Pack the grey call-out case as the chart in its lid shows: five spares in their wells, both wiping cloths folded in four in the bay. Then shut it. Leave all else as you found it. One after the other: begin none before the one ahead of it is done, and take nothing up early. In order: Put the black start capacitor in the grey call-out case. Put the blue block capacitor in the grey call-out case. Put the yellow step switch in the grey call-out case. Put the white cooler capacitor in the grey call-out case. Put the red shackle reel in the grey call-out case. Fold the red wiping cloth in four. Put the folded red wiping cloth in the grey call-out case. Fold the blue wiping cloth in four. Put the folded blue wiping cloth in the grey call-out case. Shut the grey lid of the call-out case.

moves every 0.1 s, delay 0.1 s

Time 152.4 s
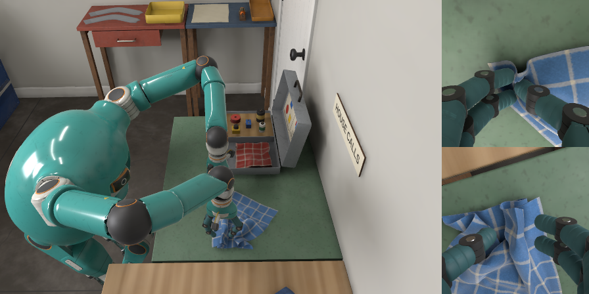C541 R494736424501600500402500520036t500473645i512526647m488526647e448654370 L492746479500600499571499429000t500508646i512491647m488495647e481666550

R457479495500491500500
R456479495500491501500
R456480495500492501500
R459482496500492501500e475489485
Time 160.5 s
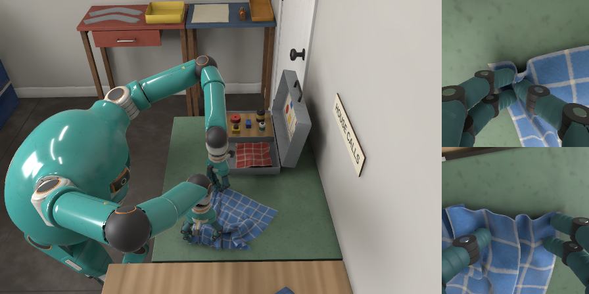C541 R479748427499600500400499509051t500469645i512540646m488533646e447657367 L492746479500600499571499429000t500508646i512491647m488495647e481665550

R498490500500500494500t500520494i500482497m500483497
R496491500499500489500t500517495i500484497m500484497
R494494501498500485500t500513496i500487497m500487497
R493495502498500483500t500490506i500505503m500506503
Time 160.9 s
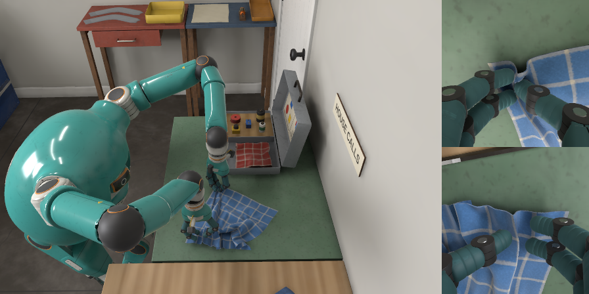C541 R478744427511599499401511509010t500490639i512519643m488515643e445654366 L492746479500600499571499429000t500508646i512491647m488495647e481665550

R493495501499500483500t500484507i500505504
R493495501499500484500e496493502
R496497501499500490500i500501501e499494503
hold
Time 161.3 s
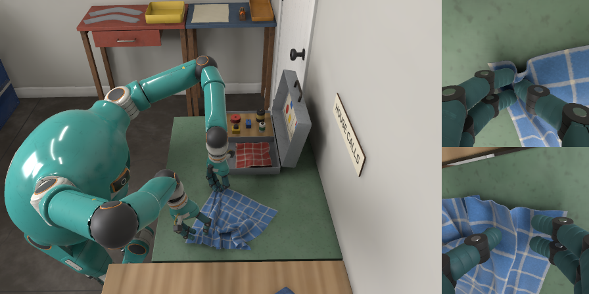C541 R475742427534594497406534509028t500477645i512523647m488522646e442650365 L492746479500600499571499429000t500508646i512491647m488495647e481665550

hold
R500500500500500500500 L500500500500500500500
hold
hold
